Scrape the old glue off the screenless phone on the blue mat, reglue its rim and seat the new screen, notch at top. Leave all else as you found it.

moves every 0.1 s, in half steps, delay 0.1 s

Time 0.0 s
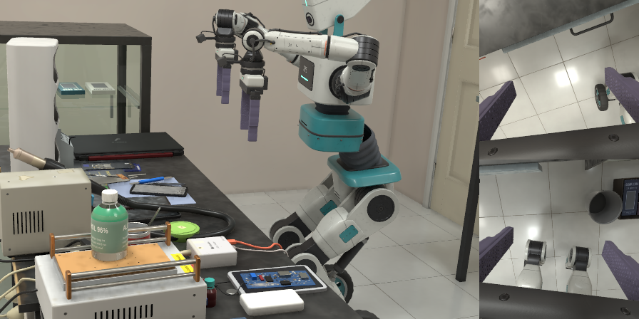C515 R494613839500600500484500599128e510557912 L517618738500600500484500599128e592555736

hold
B500500503
B500500509
B500500518
B501500527
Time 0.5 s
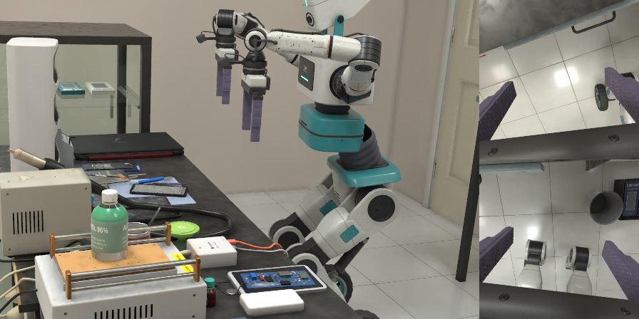C515 R495613837500600500482500598128e509557911 L519618737500600500482500598128e593555736

R500500498 L502500498 B501500536
B501500545
B501500552
B501500558
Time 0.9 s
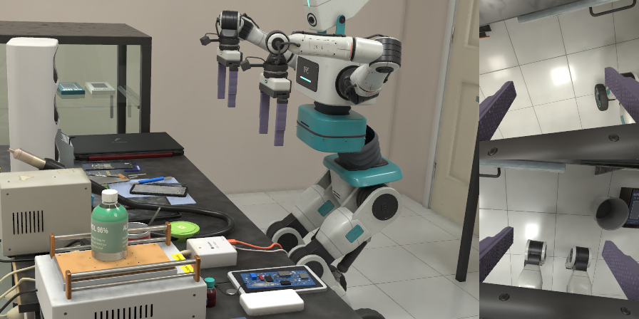C515 R500613822500600500468500595128e503557896 L538618726500600500468500595128e613556736

B502500564
R502500498 L502500500 B502500569
B502500573
B502500576
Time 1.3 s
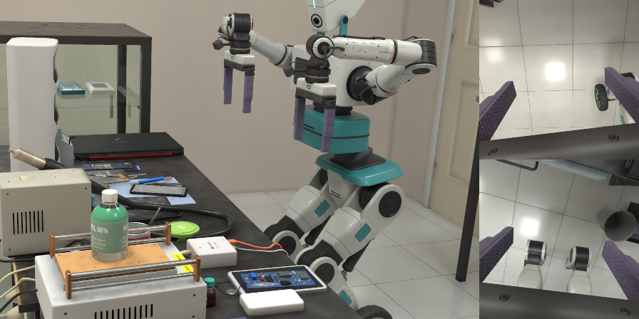C515 R511613801500600500449500586128e499557875 L568618716500600500449500586128e639556741

B502500579
B501500579
L502500498 B501501579
B502501578
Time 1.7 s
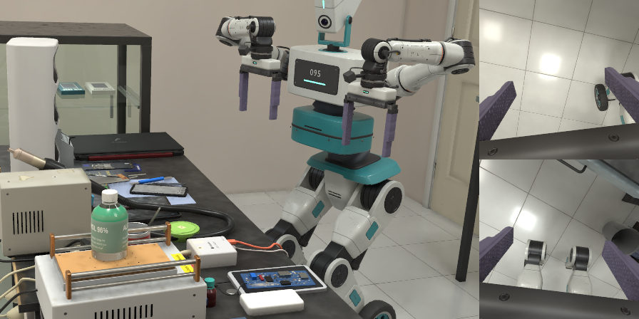C515 R529613781500600500430500571128e499557849 L606618712500600500430500571128e668556754

L500500500 B502500576
B502500572
B502500568
B501500563
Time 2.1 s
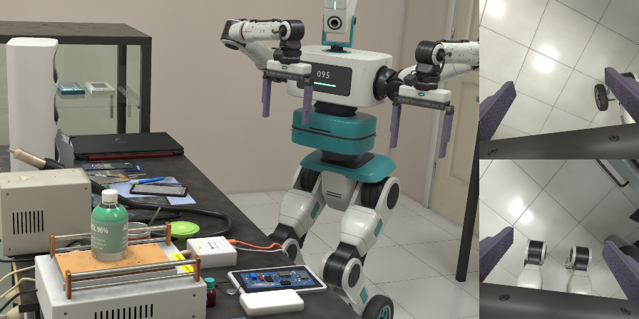C515 R549613767500600500415500553128e505557826 L640618717500600500415500553128e691556771

B501500556
B501500549
R498500500 L498500500 B501500542
B501500534
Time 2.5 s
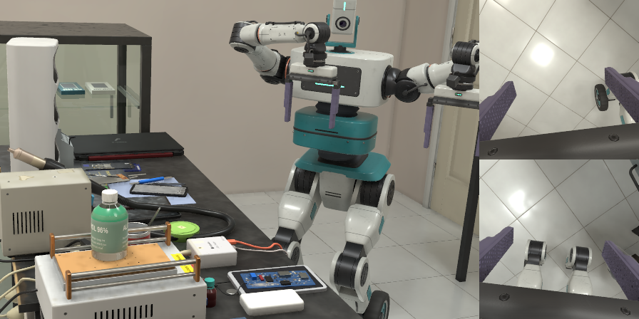C515 R565613760500600500408500539128e512557812 L662618725500600500408500539128e704556787

L498500500 B501500525
R498500500 B500500516
L498500498 B500500508
R498500502 B504500502
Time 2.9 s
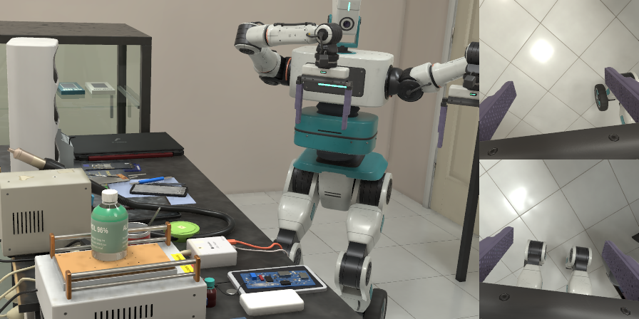C515 R570613758500600500406500534128e515557807 L669618728500600500406500534128e708555792

B511500500
B521500500
B530500500
B539500500
